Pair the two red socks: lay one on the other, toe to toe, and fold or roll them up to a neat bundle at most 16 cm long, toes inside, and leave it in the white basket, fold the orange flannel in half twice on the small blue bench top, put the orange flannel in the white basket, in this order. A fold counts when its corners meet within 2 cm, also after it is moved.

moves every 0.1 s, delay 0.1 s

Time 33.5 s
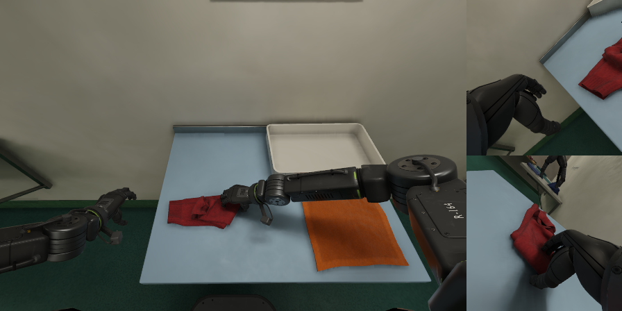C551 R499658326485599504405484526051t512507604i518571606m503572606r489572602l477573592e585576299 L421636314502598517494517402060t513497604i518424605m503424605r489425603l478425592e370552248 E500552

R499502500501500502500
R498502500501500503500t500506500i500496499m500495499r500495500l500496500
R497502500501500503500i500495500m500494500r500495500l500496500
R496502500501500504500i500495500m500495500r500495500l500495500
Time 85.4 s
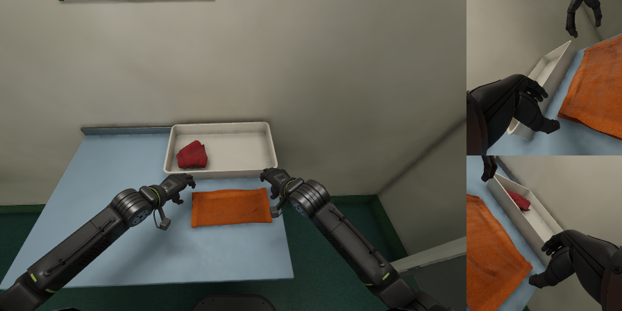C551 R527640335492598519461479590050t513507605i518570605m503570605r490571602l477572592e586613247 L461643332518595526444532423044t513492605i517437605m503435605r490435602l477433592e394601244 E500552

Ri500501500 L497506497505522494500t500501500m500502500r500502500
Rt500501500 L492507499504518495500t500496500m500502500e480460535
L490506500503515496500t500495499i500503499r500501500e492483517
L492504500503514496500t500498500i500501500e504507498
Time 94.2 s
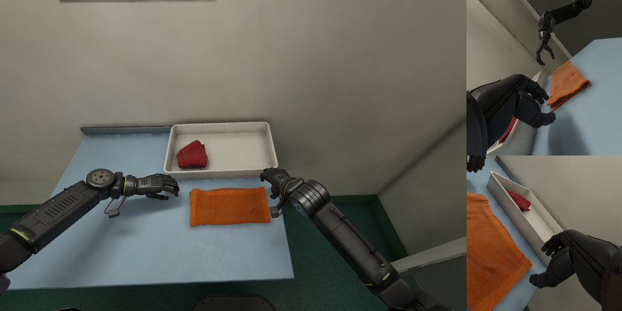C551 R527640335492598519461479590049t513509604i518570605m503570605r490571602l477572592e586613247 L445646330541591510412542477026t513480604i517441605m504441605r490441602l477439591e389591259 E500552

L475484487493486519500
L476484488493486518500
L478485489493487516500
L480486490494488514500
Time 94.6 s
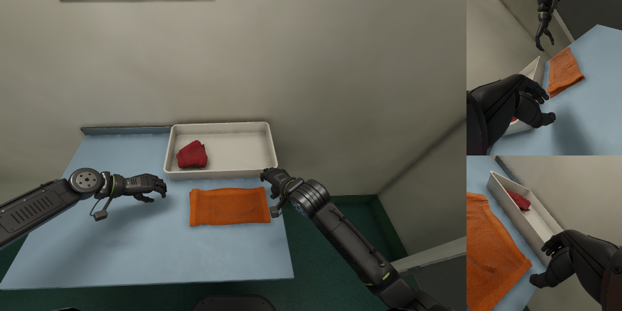C551 R527640335492598519461479590049t513509604i518570605m503570605r490571602l477572592e586613247 L437642327520598508410521461026t513480604i517441605m504441605r490441602l477439591e379578254 E500552

L485490492495491510500
L491494495
hold
hold
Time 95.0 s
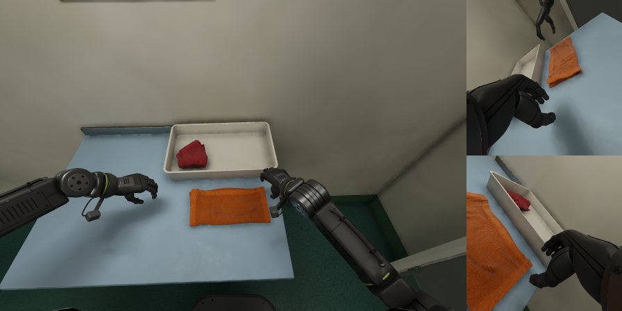C551 R527640335492598519461479590049t513509604i518570605m503570605r490571602l477572592e586613248 L431639324508600505413510451026t513480604i517441605m504441605r490441602l477439591e375569252 E500552

L501499499
hold
R499499499500499500500
R492500498499495500500
R482501497498490499500
R471502495496484498500
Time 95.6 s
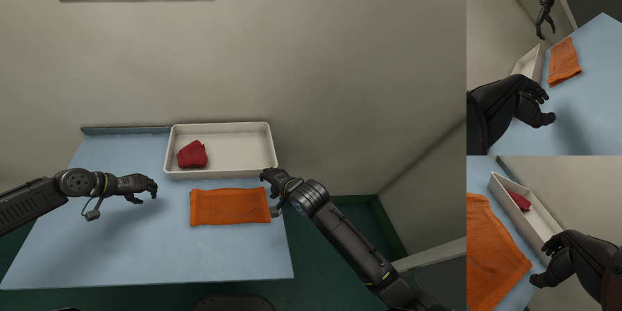C551 R526640335492598519460479589049t513509604i518570605m503570605r490571602l477572592e586613248 L431639324508600504413509451026t513480604i517441605m504441605r490441602l477439591e375569252 E500552

R463503493495480498500
R459502492495478498500
R457502492496476497500
R456502492496476497500
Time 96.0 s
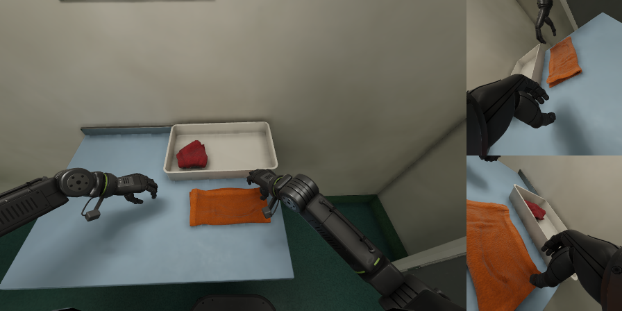C551 R516641333491599513443484581049t513509604i518570605m503570605r490571602l477572592e584612255 L431639324508600504413509451026t513480604i517441605m504441605r490441602l477439591e375569252 E500552

R455503492496476496500
R455503493496476496500
R456502493496476496500
R456502492497475496500
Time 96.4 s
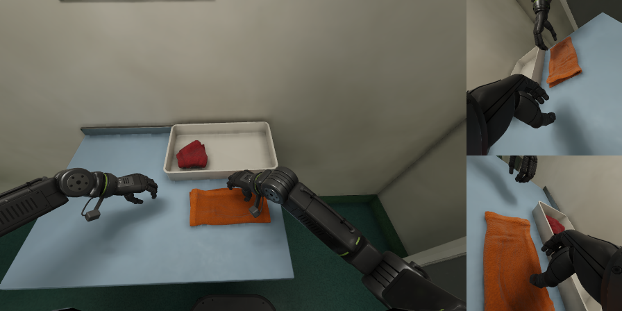C551 R501642331493600506424491564049t513509604i518570605m503570605r490571602l477572592e578611266 L431639324508600504413509451026t513480604i517441605m504441605r490441602l477439591e375569252 E500552

R456502492497476496500
R455502492498476495500
R455502492498476495500
R455502491498476495500e466483535
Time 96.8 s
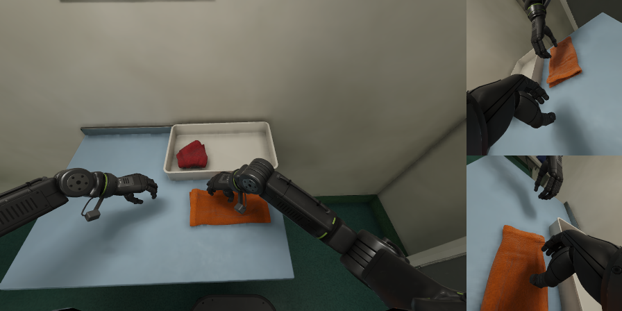C551 R487643328498600502409497541049t513509604i518570605m503570605r490571602l477572592e569609276 L431639324508600504413509451026t513480604i517441605m504441605r490441602l477439591e375569252 E500552

R456504491498476495500e466480534
R461509492499477495500
R467515494499479496500
R477524495500482497500
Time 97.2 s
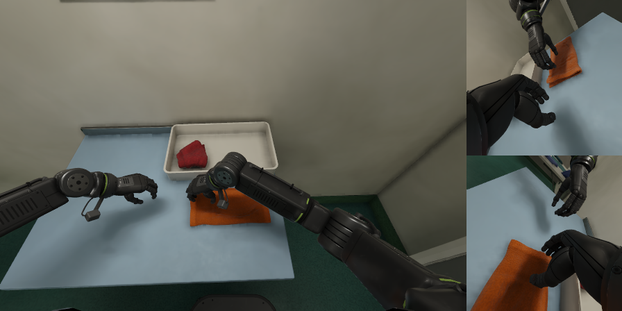C551 R473645326504600499401504515049t513509604i518570605m503570605r490571602l477572592e558604286 L431639324508600504413509451026t513480604i517441605m504441605r490441602l477439591e375569252 E500552

R486531497500486497500
R494532498500490498500
R499528498500493498500
R501518499
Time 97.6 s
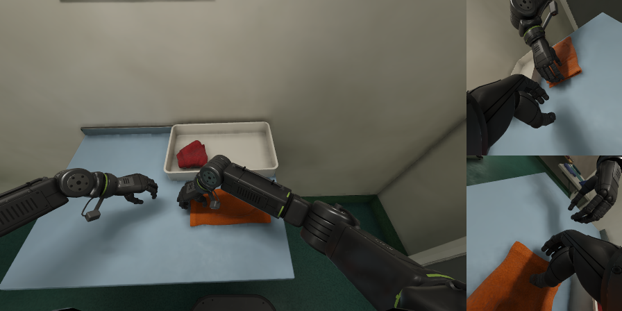C551 R466654325508600500400508497049t513509604i518570605m503570605r490571602l477572592e549602288 L432639324508600504413509451026t513480604i517441605m504441605r490441602l477439591e375569252 E500552

hold
hold
R501501499
Rm500501500
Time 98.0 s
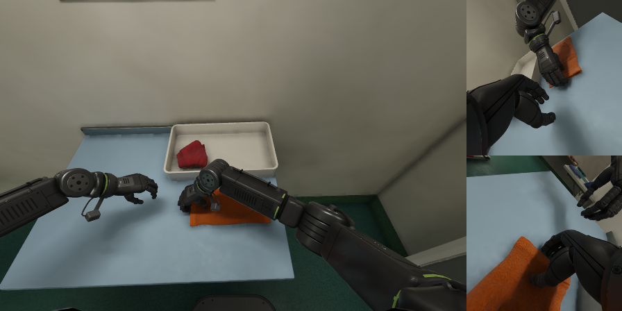C551 R466658325509600500401509494048t513509604i518570605m503569605r490571602l477572592e547602288 L431639324508600504413509451026t513480604i517441605m504441605r490441602l477439591e375569252 E500552

hold
R502501499t500506500i500495500m500495500r500495500l500495500
R503501499
R504500499i500495500m500495500r500495500l500496500
R505500499t500505500i500495500m500495500r500495500l500496500
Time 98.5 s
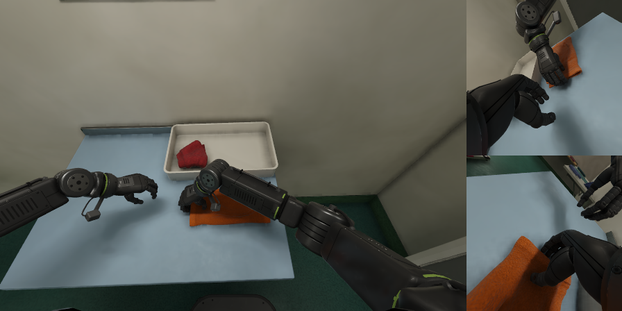C551 R466658325509600500401509494041t513512604i518567605m503565605r490566602l477567592e547602288 L431639324508600504413509451026t513480604i517441605m504441605r490441602l477439591e375569252 E500552

R506500499i500495500m500495500r500495500l500496500
R506500500t500504500i500495500m500495500r500495500l500496500
R505500500t500504500i500495500m500495500r500495500l500495500
R505500500t500504500i500495500m500495500r500495500l500495500
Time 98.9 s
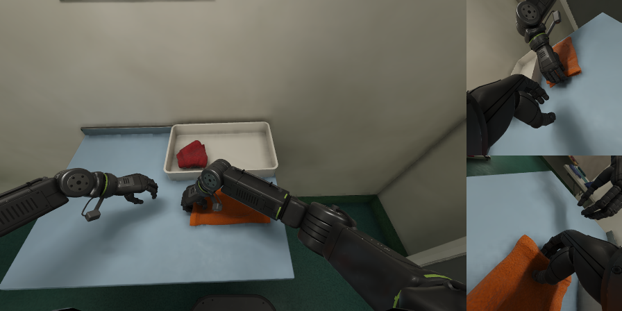C551 R468658325509600500401509494031t513516604i517561605m503559605r490560602l476563592e548603288 L431639324508600504413509451026t513480604i517441605m504441605r490441602l477439591e375569252 E500552

R505500499i500495500m500495500r500495500l500495500
R506500499t500504500i500495500m500495500r500495500l501495500
R506500499t500504500i500495500m500495500r500495500l501494500
R506500500t500504500i500495500m500495500r500495500l500494500
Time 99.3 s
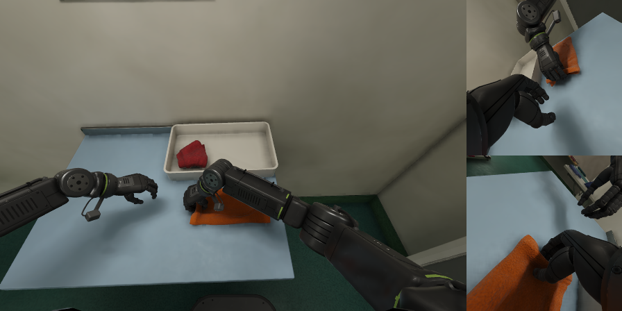C551 R469658325509600500401509494020t513521604i517555605m503553605r490554602l477556592e549603288 L431639324508600504413509451026t513480604i517441605m504441605r490441602l477439591e375569252 E500552

R505500500t500504500i500495500m500495500r500495500l500495500
R505500500t500504500i500495500m500495500r500495500l500494500
R505500499t500504500i500494500m500494500r500495500l500494500
R506501499t500505500i500493499m500494499r500495500l500494500
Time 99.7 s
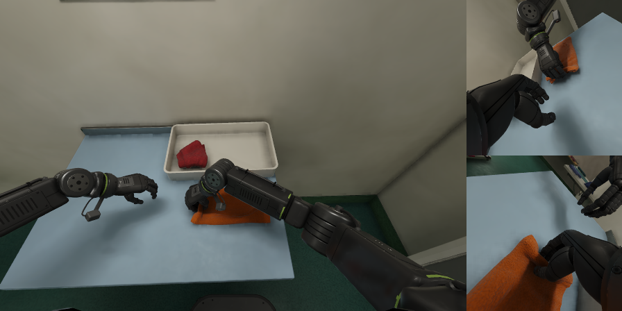C551 R470658325509600500401509494013t513523604i518550606m503548606r490548602l477548592e550603288 L431639324508600504413509451026t513480604i517441605m504441605r490441602l477439591e375569252 E500552

R506501499t500506500i500492499m500493499r500495500l500494500
R506501500t501507500i500493499m500493499r500494500l500494500 L501499499
R505501500t501502499i500493498m500493499r500494500
hold
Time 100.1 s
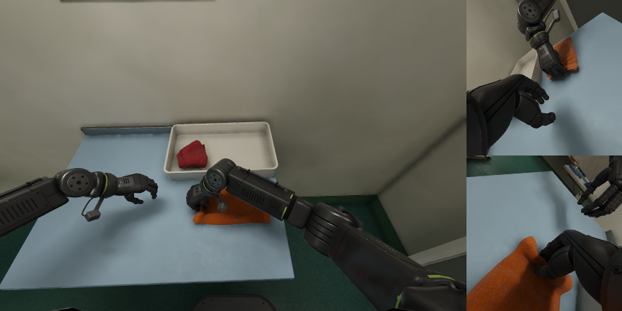C551 R471658325509600500401509494008t512524606i518546606m503543607r489542603l476541592e551603288 L431639324508600504413509451026t513480604i517441605m504441605r490441602l477439591e375569252 E500552

R504496500500500501500t501511498i499494498m501496498
R505488499t502518496i499493498m501496497
R509479500500500503500t502522494i499491497
R512470500500500505500m501495497
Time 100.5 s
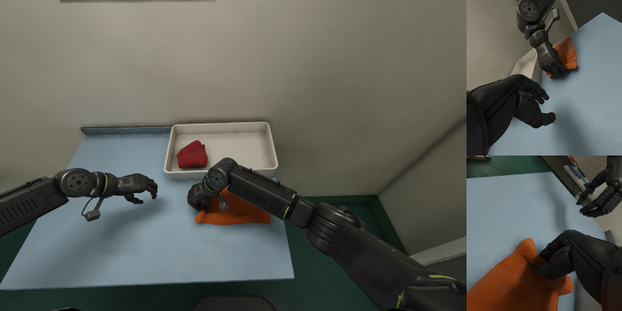C551 R472656325508600500401508494006t512525605i518545606m503542606r489539603l476540592e552603288 L431639324508600504413509451026t513480604i517441605m504441605r490441602l477439591e375569252 E500552

R517467500500500507500i499490496m501494497
R519468500500500509500r500499499
R517475500499500508500
R511485500 L501499499500500501500
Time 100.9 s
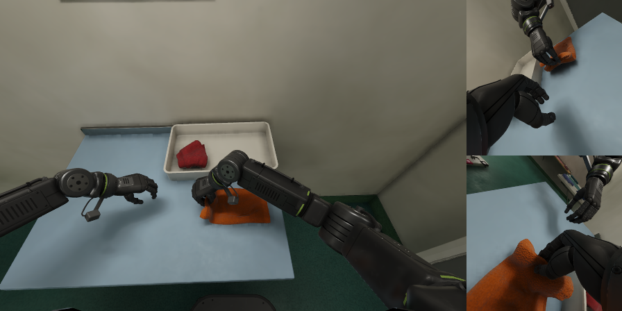C551 R477646326501600501400501494005t512526605i519544606m503542606r489539603l476540592e560602288 L431639324508600504413509451026t513480604i517441605m504441605r490441602l477439591e375569252 E500552

hold
R502498499
hold
hold
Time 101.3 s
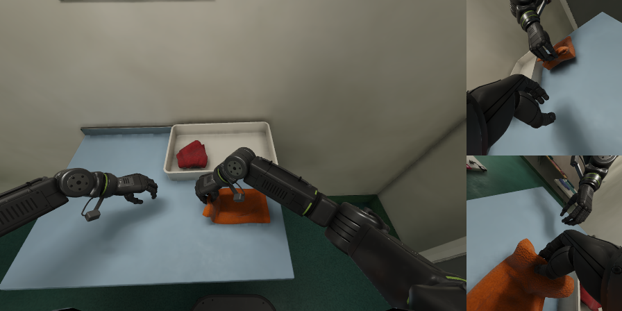C551 R478644326497600500400497494005t512526605i519544606m503543606r489539603l476540592e563602287 L431639324508600504413509451026t513480604i517441605m504441605r490441602l477439591e375569252 E500552

hold
hold
hold
R502500499
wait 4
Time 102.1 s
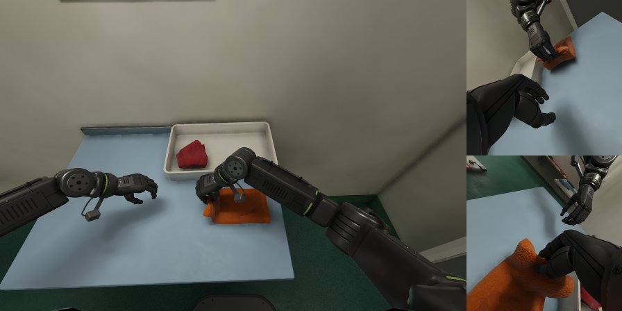C551 R479644326497600500400497494005t512526605i519544606m503542606r489539603l476540592e563602287 L431639324508600504413509451026t513480604i517441605m504441605r490441602l477439591e375569252 E500552

R511492500500500505500
R522485501500500510500
R536479502499500516500
R544479502499500519500
R549483503499500522500
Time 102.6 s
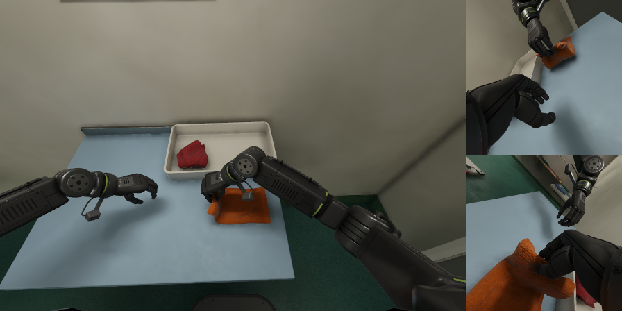C551 R484640326489599499401489494005t512526605i519544606m503543606r489539603l476540592e570603285 L432639324508600504413509451026t513480604i517441605m504441605r490441602l477439591e375569252 E500552

R551489503499500523500
R552497504499500524500
R552505504498501524500
R549514504498501523500
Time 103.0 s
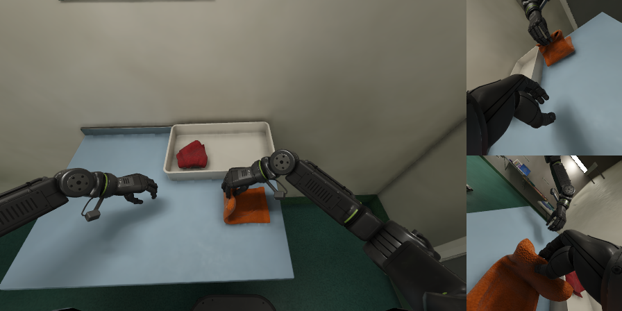C551 R498636327466594498406466494004t512527605i519544606m503543607r489539602l476540592e582604276 L431639324508600504413509451026t513480604i517441605m504441605r490441602l477439591e375569252 E500552

R545522503499501520500
R536529502499500516500
R527532501500500512500
R518531500500500508500
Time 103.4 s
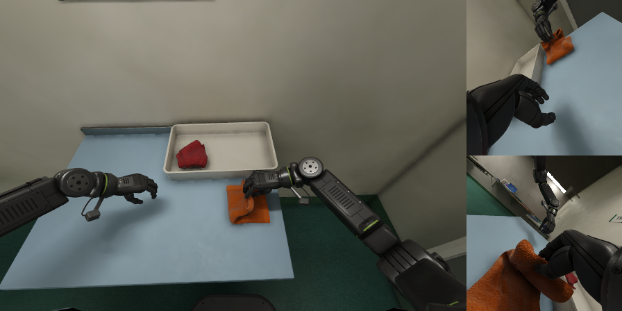C551 R512642329445583497417445495004t512527605i519545606m503543607r489539602l476540592e586606268 L431639324508600504413509451026t513480604i517441605m504441605r490441602l477439591e375569252 E500552

R511526499500500505500
R506517499
hold
hold
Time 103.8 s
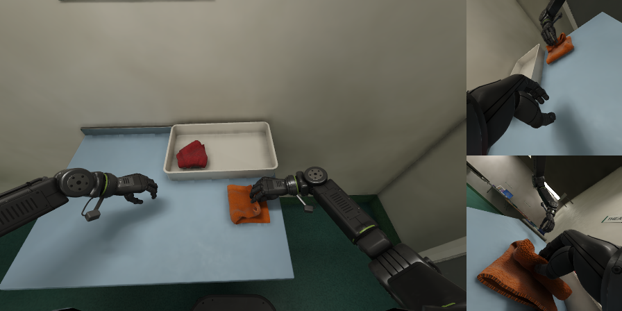C551 R516650329438579496422438495004t512527605i519545606m503543607r489539602l476540592e582608267 L431639324508600504413509451026t513480604i517441605m504441605r490441602l477439591e375569252 E500552

hold
hold
R500498499t501513496i498494498m501497498r500503501l499503501
Rt500496501i499511502m500514501r499515503l496516503
R500497499t500477501i500528501m500533500r497534502l498533500
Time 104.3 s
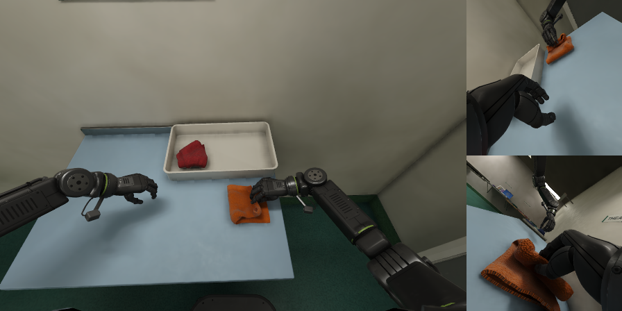C551 R516651329439579496421438495005t512527605i519546607m503544607r489541603l476542593e582609268 L431639324508600504413509451026t513480604i517441605m504441605r490441602l477439591e375569252 E500552

R501497499t500470499i499531499m500534498r500534499l502536496
R501497499l504525494
R501497499t500488498i499513497m501510498r503510498l501512496
R500497499i500506499r501507498l501505498
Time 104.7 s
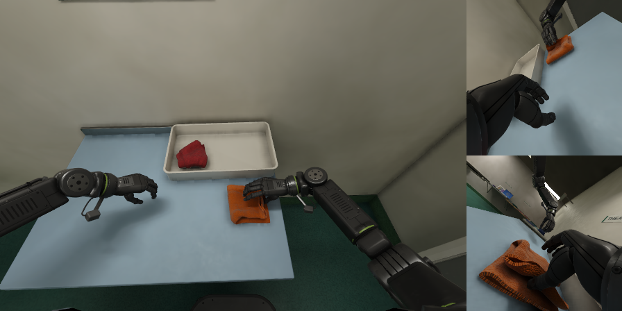C551 R516650329439579496421438495066t512499605i518577606m503579605r488577603l476579590e582608268 L431639324508600504413509451026t513480604i517441605m504441605r490441602l477439591e375569252 E500552

R500497499 L503500499
R500497499i500501500m500501500 L514501499500498500500
R501497499r500501500 L528502498500496500500
R501497499 L544504498500494501500
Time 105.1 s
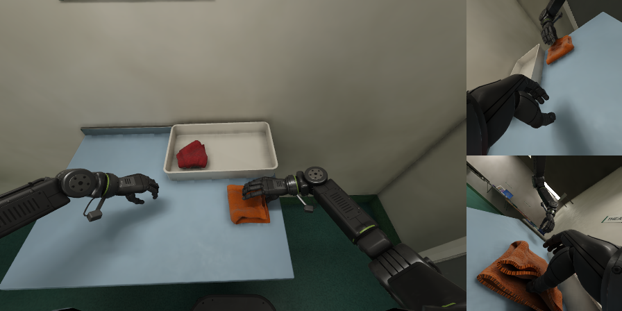C551 R516649329439579496421438495072t512497604i518581606m504581605r489582602l477582589e583608267 L433639324508600504414509451026t513480604i517441605m504441605r490441602l477439591e375569252 E500552

R501497499 L556504497500493501500
R501497499 L564505497500492501500
R503497500 L567504497500492501500
R511496500e508495502 L568505497499491501500
